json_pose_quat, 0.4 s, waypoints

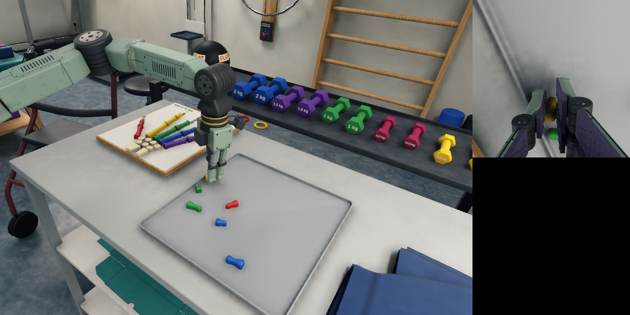R 616 -427 36, 0 0 -100, -33 -94 0, 10. Base. Camera 126 -839 511, 68 48 -55, 60 -80 5
{"arm": {"position": [0.616, -0.427, 0.036], "rotation": [0.002, -0.986, 0.169, 0.000], "gripper": 0.010}, "base": [0.000, 0.000, 0.000]}

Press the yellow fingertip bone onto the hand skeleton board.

{"arm": {"position": [0.615, -0.427, 0.063], "gripper": 0.000}}
